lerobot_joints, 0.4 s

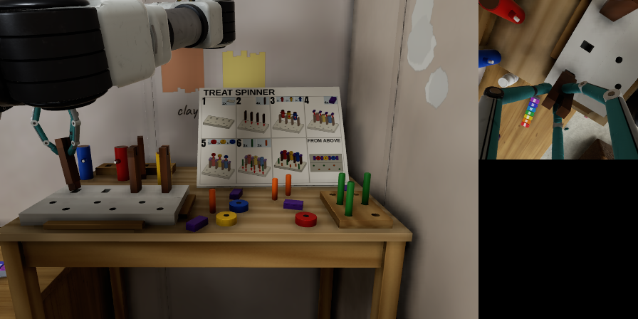R joints 109 22 -90 109 -81 90 82, 415 45 128, 8 2 -100, -99 -9 -8, 17, tips 0 -18 199, 11 6 200, -12 6 201. Torso joints 284. Camera -298 -439 287, 97 9 -24, 9 -100 -1
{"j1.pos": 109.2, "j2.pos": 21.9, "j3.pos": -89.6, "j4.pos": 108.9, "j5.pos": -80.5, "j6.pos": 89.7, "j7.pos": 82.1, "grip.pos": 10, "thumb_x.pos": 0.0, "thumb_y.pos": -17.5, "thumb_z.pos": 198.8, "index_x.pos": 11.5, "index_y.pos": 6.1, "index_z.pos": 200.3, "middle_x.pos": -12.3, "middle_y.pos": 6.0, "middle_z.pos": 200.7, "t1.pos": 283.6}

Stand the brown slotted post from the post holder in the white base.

{"j1.pos": 109.3, "j2.pos": 21.0, "j3.pos": -90.0, "j4.pos": 109.0, "j5.pos": -81.5, "j6.pos": 89.6, "j7.pos": 82.5, "grip.pos": 1, "thumb_x.pos": 0.0, "thumb_y.pos": -11.5, "thumb_z.pos": 197.3, "index_x.pos": -9.6, "index_y.pos": -0.7, "index_z.pos": 192.4, "middle_x.pos": 6.9, "middle_y.pos": 0.0, "middle_z.pos": 193.8, "t1.pos": 283.6}
